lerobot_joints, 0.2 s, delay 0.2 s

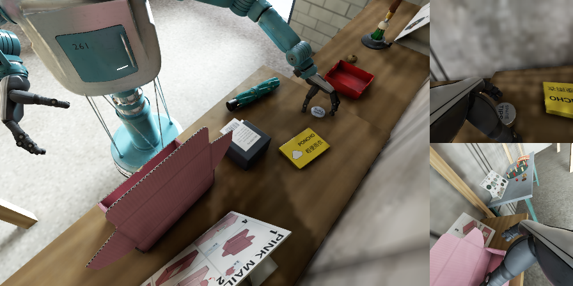R joints 57 32 -43 144 23 -106 150, 485 -96 1075, 59 72 -36, 59 -69 -42, 96, tips 15 -12 123, 21 106 124, 4 106 125. L joints -10 69 5 66 70 -18 50, 446 706 798, 49 -19 -85, -49 -87 -9, 86, tips 16 4 124, 21 -97 126, 4 -97 125. Torso joints 267. Base. Camera 902 163 1516, -51 15 -85, 30 96 -1
{"right_j1.pos": 57.2, "right_j2.pos": 31.9, "right_j3.pos": -42.9, "right_j4.pos": 143.8, "right_j5.pos": 22.9, "right_j6.pos": -105.7, "right_j7.pos": 150.4, "right_grip.pos": 100, "right_thumb_x.pos": 15.0, "right_thumb_y.pos": -12.0, "right_thumb_z.pos": 123.1, "right_index_x.pos": 21.2, "right_index_y.pos": 105.6, "right_index_z.pos": 124.3, "right_middle_x.pos": 4.0, "right_middle_y.pos": 106.3, "right_middle_z.pos": 125.3, "left_j1.pos": -9.7, "left_j2.pos": 69.0, "left_j3.pos": 4.6, "left_j4.pos": 66.3, "left_j5.pos": 69.7, "left_j6.pos": -17.5, "left_j7.pos": 50.0, "left_grip.pos": 89, "left_thumb_x.pos": 15.5, "left_thumb_y.pos": 4.1, "left_thumb_z.pos": 124.5, "left_index_x.pos": 21.1, "left_index_y.pos": -96.9, "left_index_z.pos": 125.6, "left_middle_x.pos": 4.2, "left_middle_y.pos": -96.6, "left_middle_z.pos": 125.5, "t1.pos": 267.0, "forward.pos": 0.0, "left.pos": 0.0, "turn_left.pos": 0.0}

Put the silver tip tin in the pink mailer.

{"right_j1.pos": 57.2, "right_j2.pos": 31.8, "right_j3.pos": -43.0, "right_j4.pos": 143.7, "right_j5.pos": 22.9, "right_j6.pos": -105.7, "right_j7.pos": 150.4, "right_grip.pos": 100, "right_thumb_x.pos": 15.0, "right_thumb_y.pos": -12.0, "right_thumb_z.pos": 123.1, "right_index_x.pos": 21.2, "right_index_y.pos": 105.6, "right_index_z.pos": 124.3, "right_middle_x.pos": 4.0, "right_middle_y.pos": 106.3, "right_middle_z.pos": 125.3, "left_j1.pos": -8.9, "left_j2.pos": 68.4, "left_j3.pos": 4.3, "left_j4.pos": 66.1, "left_j5.pos": 67.9, "left_j6.pos": -17.5, "left_j7.pos": 50.7, "left_grip.pos": 57, "left_thumb_x.pos": 15.3, "left_thumb_y.pos": -11.6, "left_thumb_z.pos": 124.6, "left_index_x.pos": 21.0, "left_index_y.pos": -79.1, "left_index_z.pos": 125.7, "left_middle_x.pos": 4.2, "left_middle_y.pos": -77.3, "left_middle_z.pos": 125.5, "t1.pos": 266.9, "forward.pos": 0.1, "left.pos": -0.2, "turn_left.pos": 0.0}
